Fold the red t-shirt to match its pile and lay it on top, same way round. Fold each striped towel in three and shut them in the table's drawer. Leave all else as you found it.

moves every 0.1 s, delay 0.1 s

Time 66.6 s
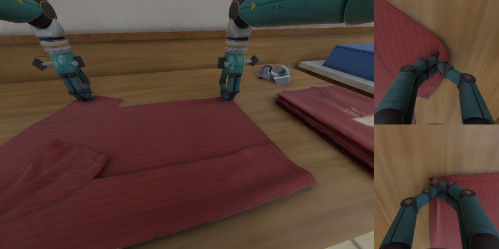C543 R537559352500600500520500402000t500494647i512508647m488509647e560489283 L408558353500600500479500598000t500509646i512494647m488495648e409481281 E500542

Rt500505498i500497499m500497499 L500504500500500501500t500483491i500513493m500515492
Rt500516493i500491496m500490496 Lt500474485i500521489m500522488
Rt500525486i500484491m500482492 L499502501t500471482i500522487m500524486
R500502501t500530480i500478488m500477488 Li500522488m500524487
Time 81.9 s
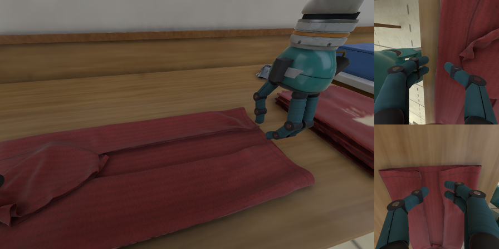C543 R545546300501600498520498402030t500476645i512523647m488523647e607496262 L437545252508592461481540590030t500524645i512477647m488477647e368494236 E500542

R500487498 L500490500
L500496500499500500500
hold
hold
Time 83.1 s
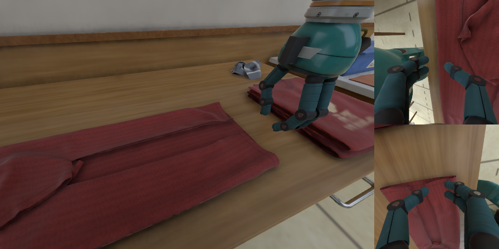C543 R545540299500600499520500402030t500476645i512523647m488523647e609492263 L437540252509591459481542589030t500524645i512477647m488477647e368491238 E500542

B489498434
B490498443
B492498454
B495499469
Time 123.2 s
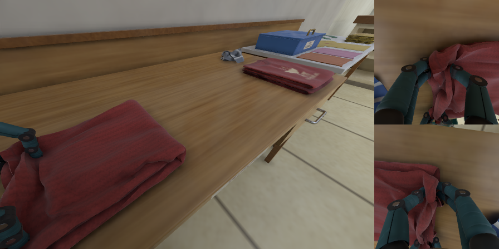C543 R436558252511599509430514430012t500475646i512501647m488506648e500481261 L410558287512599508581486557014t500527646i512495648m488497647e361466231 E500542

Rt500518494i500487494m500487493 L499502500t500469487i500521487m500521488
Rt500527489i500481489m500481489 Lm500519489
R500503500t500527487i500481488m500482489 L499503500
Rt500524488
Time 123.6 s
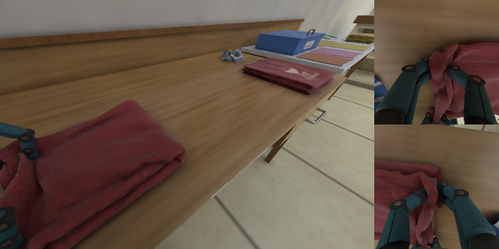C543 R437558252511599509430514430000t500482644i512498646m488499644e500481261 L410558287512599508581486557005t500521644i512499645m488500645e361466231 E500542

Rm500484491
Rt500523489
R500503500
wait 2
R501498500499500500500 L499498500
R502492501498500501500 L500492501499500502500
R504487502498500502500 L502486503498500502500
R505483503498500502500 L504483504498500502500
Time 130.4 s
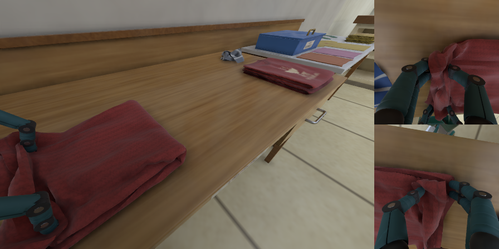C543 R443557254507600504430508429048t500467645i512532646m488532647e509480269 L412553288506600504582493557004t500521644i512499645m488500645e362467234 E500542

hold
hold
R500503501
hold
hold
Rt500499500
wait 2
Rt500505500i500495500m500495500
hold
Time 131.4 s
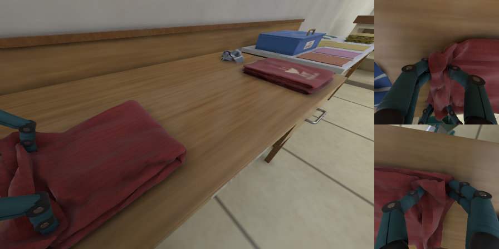C543 R443557254507600504430508429048t500467645i512532646m488532647e509480269 L412553288506600504582493557004t500521644i512499645m488500645e362467234 E500542

Ri500495500m500495500
R500503500500500501500t500505500i500495500m500495500
R500503500t500505500i500495500m500495500
Rt500501500i500495500m500495500
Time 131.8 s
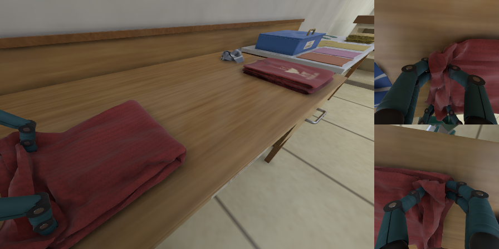C543 R443558255507600505430508429039t500470645i512526647m488526647e509480269 L412553288506600504582493557004t500521644i512499645m488500645e362467234 E500542

Rt500499500i500495500m500495500
Ri500495500m500495500
Ri500495500m500495500
Ri500495500m500495500
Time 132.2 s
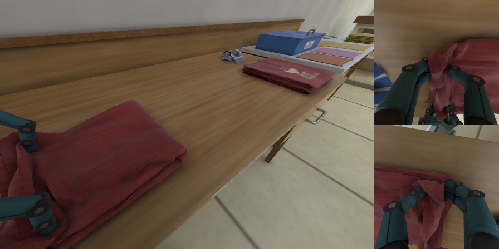C543 R443558255507600505430508429035t500469645i512521647m488521647e509480269 L412553288506600504582493557004t500521644i512499645m488500645e362467234 E500542

Ri500495500m500495500
Ri500495500m500495500
Ri500495500m500495500
Ri500495500m500494500
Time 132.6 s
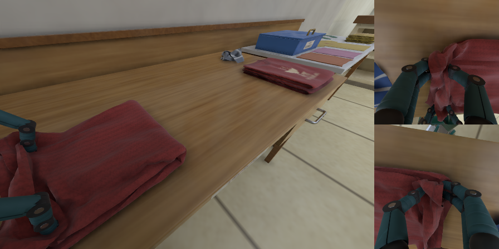C543 R443558254507600505430508429030t500468645i512516647m488515647e509480269 L412553288506600504582493557004t500521644i512499645m488500645e362467234 E500542

Ri500494500m500494500
Ri500494500m500494500
Ri500494499m500494499
Ri500494499m500494499
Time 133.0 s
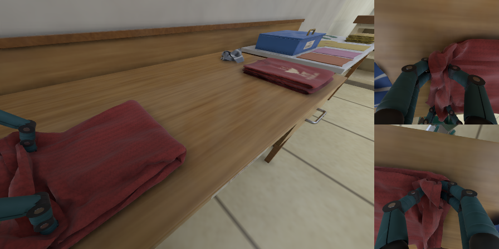C543 R443558254507600505430508429024t500468645i512510647m488509647e509480269 L412553288506600504582493557004t500521644i512499645m488500645e362467234 E500542

Ri500494499m500494499
Ri500495500m500495500
Ri500495500m500495500
Ri500495500m500496500
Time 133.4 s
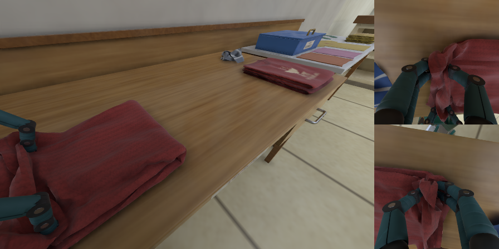C543 R443558254506600505430508429019t500468645i512506647m488504647e509480269 L412553288506600504582493557004t500521644i512499645m488500645e362467234 E500542

Rt500506499i500495498m500496498
R500504501t500517496i500488494m500489494
Rt500527491i500482489m500483490
R500502500t500528490i500481489m500483490
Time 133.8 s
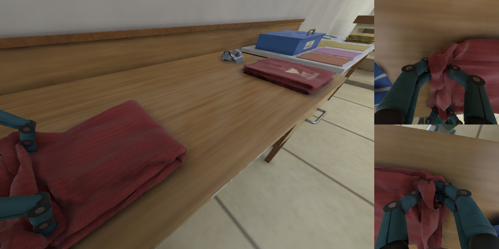C543 R443558255507600505430508429008t500473644i512499645m488497644e509480269 L412553288506600504582493557004t500521644i512499645m488500645e362467234 E500542

R500502499t500523491i500484491m500486492
R500503499
Rm500486492
Rt500522491i500484491
Rm500486492
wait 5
R500499500 L501498501
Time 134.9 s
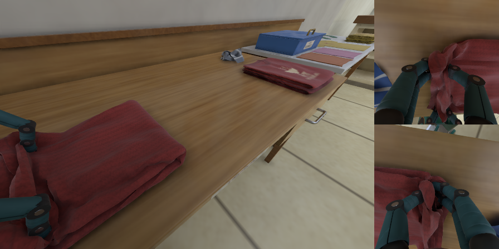C543 R443558255506600505430508429001t500478643i512496644m488494643e509480269 L412553288506600504582493557004t500521644i512499645m488500645e362467234 E500542

R501494500499500501500 L502494502
R501490501 L503491502499500501500
R501486502498500501500t500522491 L503489502
R502483502 L504488503
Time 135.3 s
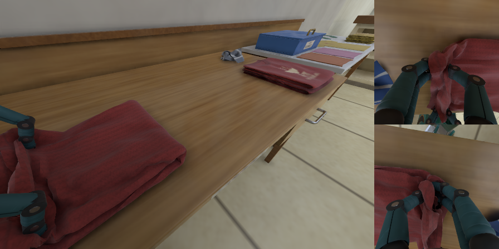C543 R444555255505600504430507429000t500478643i512496644m488494643e510479270 L413550289505600503582494557004t500521644i512499645m488500645e362466235 E500542

R502483502499500501500 L504488503500500501500
R501484501499500502500t500522491i500484491 L503489502499500501500
R502484502 L503489503499500501500
R502486502 L503491502
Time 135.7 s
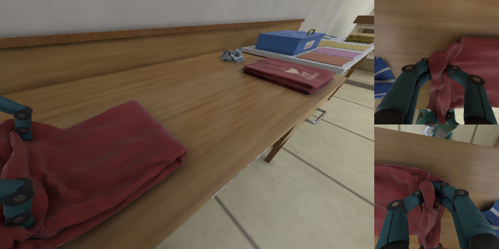C543 R444547256503600502430504429000t500478643i512496644m488494643e513476272 L414545290504600502582495557004t500521644i512499645m488500645e363465236 E500542

R501490501499500500500 L503493502
R500495500 L501496501
hold
hold
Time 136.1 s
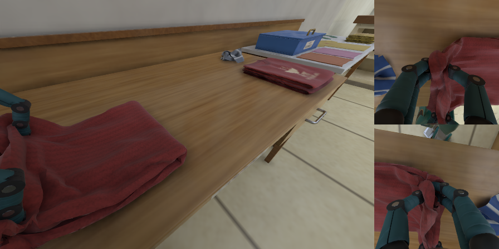C543 R445544256503600501430503429000t500478643i512496644m488494643e514474274 L415542290503600502582496557004t500521644i512499645m488500645e363464237 E500542

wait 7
R500499500
R501496501 L502496501
R502491502500501501500 L504491503499500501500
R503489502 L505488504
R504488503 L505488504
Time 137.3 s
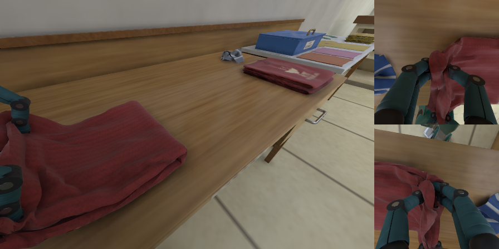C543 R445542257502600501429503429000t500478643i512496644m488494643e515473274 L416541291503600502582497557004t500521644i512499645m488500645e364464238 E500542

R504486503499501500500 L505487504
R505485503 L506486504500500501500
R505485503 L507485505
R506484504500501501500 L507484506
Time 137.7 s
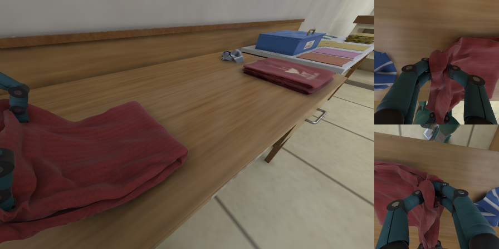C543 R447536258502600501428502430000t500479643i512496645m488495643e517470276 L418535293502600501582498557004t500521644i512499645m488500645e365463240 E500542

R506483504 L507483506499500501500
R507483504 L508483506
R507482505499501500500 L510482507e506494511
R508482506 L510481507
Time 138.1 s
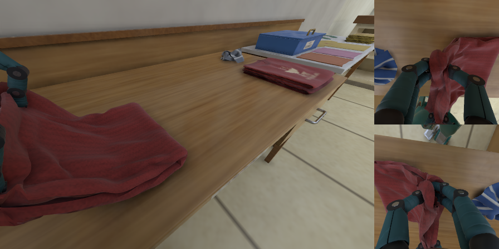C543 R449529259501600501428501431000t500479643i512496645m488495643e520466278 L421528295501600501582499557004t500521644i512499645m488500645e366462244 E500542

R509481506500501500500 L510480508499500501500
R509481507501501500500 L511480508
R510480507501501499500 L512480509500500500500
R512480508501502498500 L512479509501500499500
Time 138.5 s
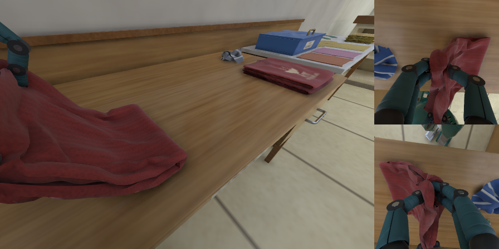C543 R453521262500600501427501432000t500479643i512496645m488495643e525461280 L426519298500600500582500557004t500521644i512499645m488500645e370460249 E500542

R513480509501502498500 L513478509501500499500
R514480510501501498500 L514478510501500498500
R516480511501501498500 L514478511501500498500
R516479511501501498500 L515477511501500499500
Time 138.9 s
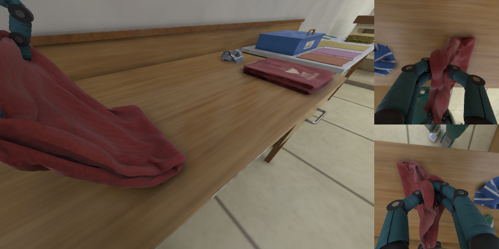C543 R459512266502600502425503434000t500479643i512496645m488495643e529456282 L432510302502600501582498558004t500521644i512499645m488500645e373458254 E500542

R516479511501501498500 L516476511502500499500
R517479511501501498500e515481502 L516476511502500498500
R517478511502502498500e516474500 L516476511501500498500
R517477511502502497500e515474499 L516475512501500498500
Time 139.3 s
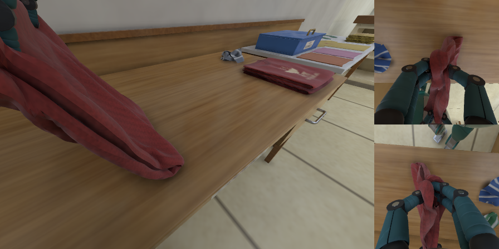C543 R466503270505600503424506435000t500479643i512496644m488495643e535450283 L438500307504600503582495557004t500521644i512499645m488500645e378456260 E500542

R517476511501501497500e515471496 L517474512502500498500
R517475511502500497500e514470494 L516473511502499498500
R516472510503500497500e513466491 L517470511503499497500
R516473509502500497500e512470491 L518470511502499497500
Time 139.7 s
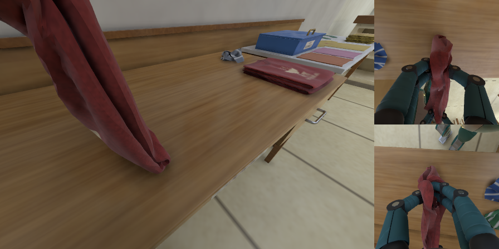C543 R474492275508599506424511436000t500479643i512496644m488495643e542437281 L446489312507600505581491558004t500521644i512499645m488500645e384452266 E500542

R516472510502501497500e512473491 L518468511502498497500
R517472510502501496500e512471489 L518467512503498496500e515480508
R517474510502500496500e512476490 L517471510503498496500e513477504
R516477509503500497500e512479490 L515474507503498497500e512481503
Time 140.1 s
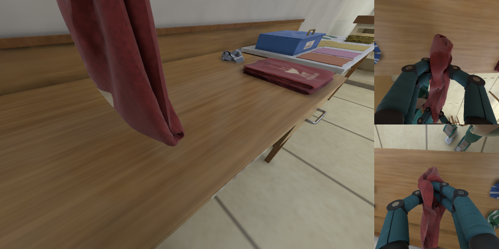C543 R481480279513599509424516437000t500478644i512496644m488494643e547424277 L454475317512599509579485559004t500521644i512499645m488500645e391446270 E500542

R510486505e508486492 L509483504
Li500519490
Rt500523490
hold
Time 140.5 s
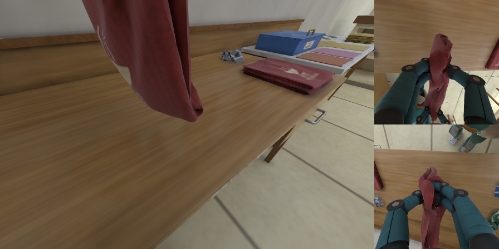C543 R486474282515598512424519437000t500478644i512496644m488494643e551419274 L458468319514598511578482560004t500521644i512499645m488500645e395441271 E500542

hold
hold
L501499500
L500499501
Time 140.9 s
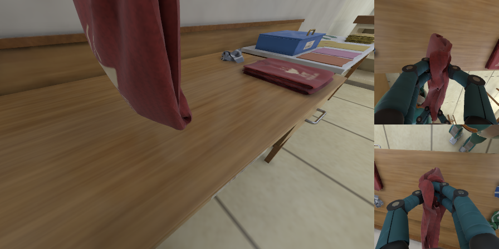C543 R486474282515598512425519437000t500479644i512496644m488494643e550419274 L458468319514598511578482560004t500521644i512499646m488500645e395441271 E500542

hold
hold
hold
hold
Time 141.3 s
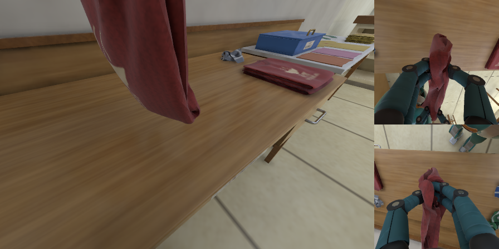C543 R486474282515598512425519437000t500479644i512496644m488494643e550419274 L458468319514598511578482560004t500521644i512499646m488500645e395441271 E500542

hold
hold
hold
hold
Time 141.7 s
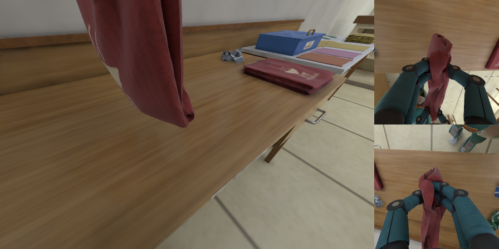C543 R486474282515598512425519437000t500479644i512496644m488494643e550419274 L458468319514598511578482560004t500521644i512499646m488500645e395441271 E500542

hold
R508494504501498499500 L504493501501498498500
R516488508502495498500e513488494 L508487501502495497500
R520486509503492497500e517483490 L509485500503492497500
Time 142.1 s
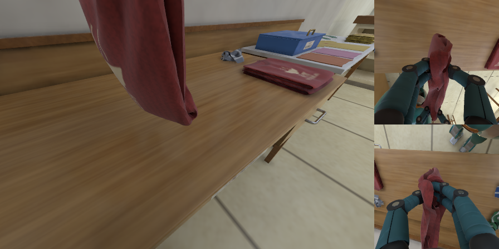C543 R487473282516598513425520437000t500479644i512496644m488494643e552419274 L458467319515598512577481561004t500521644i512499646m488500645e395440271 E500542

R521487509503491497500e518487492 L509486499504490497500
R521487509503490497500 L508487497504489497500
R521489509503490497500 L508490496503489498500
R520491508503490498500 L508490495503490498500
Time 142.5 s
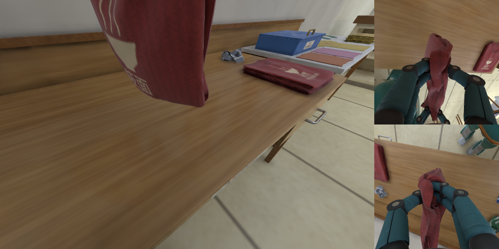C543 R496467286517597519435526428000t500479644i512496644m488494643e559413271 L462461319517597519567474570004t500521644i512499646m488500645e396437271 E500542

R519493508503490498500 L509491494503490497500
R518495508503490497500 L508493493503490497500
R516496507504491497500 L506496493503489498500
R515498507503491498500 L506498493502489498500
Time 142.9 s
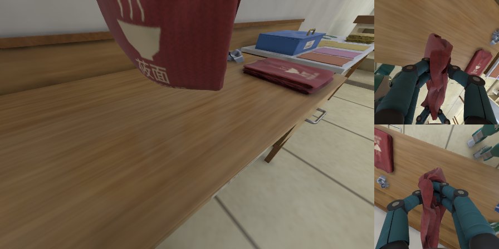C543 R504464290517595526448531421000t500479644i512496644m488494643e568413270 L466457316517595526555469578004t500521644i512499646m488500645e396435270 E500542

R513499507502491499500 L506499493502490498500
R512500507501490499500 L506499493502491499500
R512500506501490500500 L505499492502491499500i500519489
R511500506502491500500 L505500492502490499500
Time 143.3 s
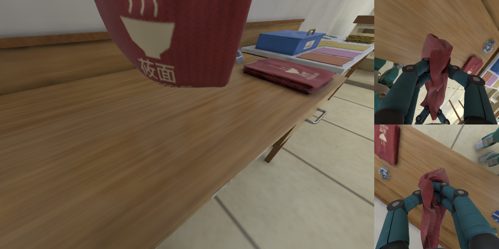C543 R510464293515594532460535415000t500479643i512496644m488494643e575414269 L468457314515594531542465584004t500520644i512499646m488500645e396433269 E500542

R511500506502492499500 L505500492502490500500
R510500505501492499500 L506500492501491500500
R509500505501492500500 L506500493501492500500
R508500505501492500500 L506500493501492500500
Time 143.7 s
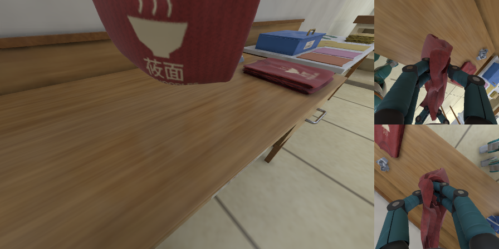C543 R515464295511593536471538412000t500479643i512496645m488494643e582416268 L470457310511593536529463588004t500520644i512499646m488500645e398431269 E500542

R508500505501492500500 L505500493501492499500
R507500504501493500500 L505500492501492499500
R507500503501494500500 L505500493501493500500
R506500503501494499500 L505499493501493500500
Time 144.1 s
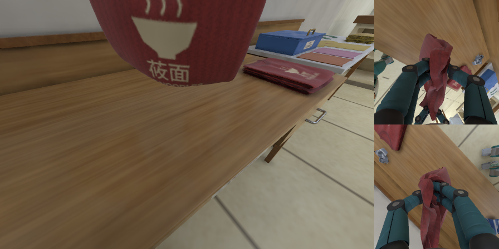C543 R518464298507592538481539410000t500479643i512496645m488494643e587418267 L473457307507592538519461590003t500520644i512499646m488500645e400429270 E500542

R506500504501494500500 L505500494501493500500
R505500503501494500500 L504500494501494500500
R505500503501494500500 L504500494501495500500
R504500502501495500500 L504499494501495500500
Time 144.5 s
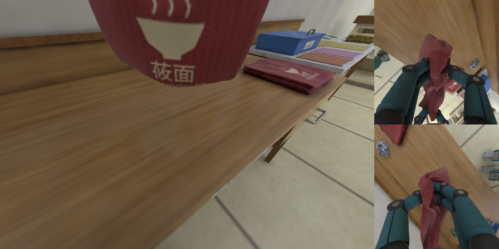C543 R521464299504591540490541409000t500479643i512496645m488494643e591420266 L475457304503592540510460591003t500520644i512499646m488500645e403427270 E500542

R503500502501496500500 L504500495501495500500
R503499502501496500500 L504500495501495499500
R502499502501496500500 L503500496501496499500
R501500501
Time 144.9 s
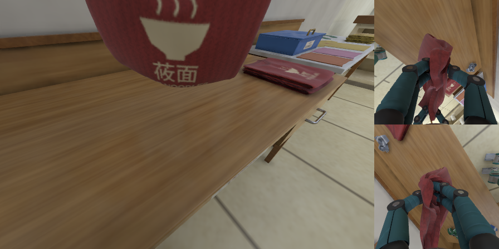C543 R522464300501591542496542409000t500479643i512496645m488494643e594421265 L476457302501591542503458591003t500520644i512499646m488500645e405426271 E500542

hold
hold
hold
hold
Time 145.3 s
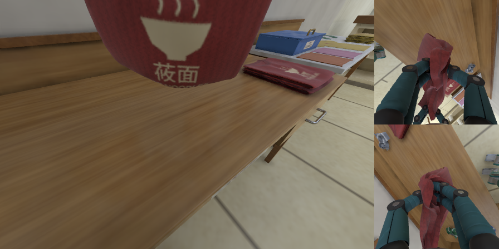C543 R523464300500591542498542409000t500479643i512496645m488494643e595421265 L477457302500591542501458591003t500520644i512499646m488500645e405425271 E500542

hold
hold
R500500501
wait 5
B500499501
B501497501
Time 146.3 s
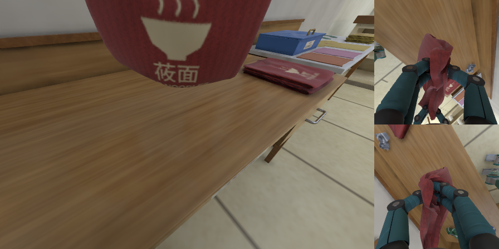C543 R523464301500591542498542409000t500479643i512496645m488494643e595421265 L477457302501591542501458591003t500520644i512499646m488500645e405425271 E500542

B501495502
B501493502
B502492503
B502490504
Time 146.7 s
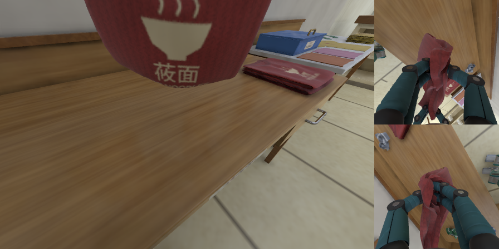C543 R523464301500591542498542409000t500479643i512496645m488494643e595421265 L477457302501591542501458591003t500520644i512499646m488500645e405425271 E500542

B503489505
B503487505
B503486505
B504484506
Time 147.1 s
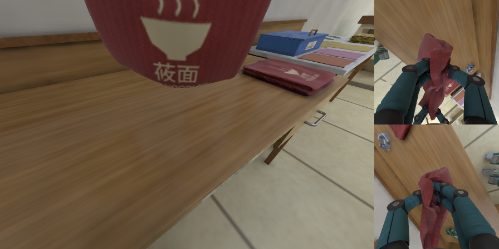C543 R523464301500591542498542409000t500479643i512496645m488494643e595421265 L477457302501591542501458591003t500520644i512499646m488500645e405425271 E500542

B504483507
B504481508
B505479508
B505478508
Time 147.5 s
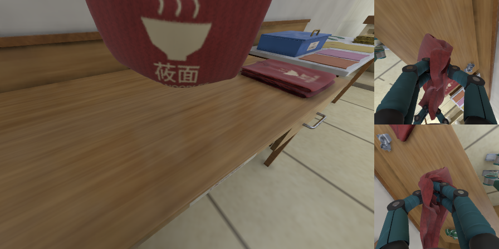C543 R523464301500591542498542409000t500479643i512496645m488494643e595421265 L477457302501591542501458591003t500520644i512499646m488500645e405425271 E500542

Ri500484490 B506477509
B506475510
B506474510
B506473510
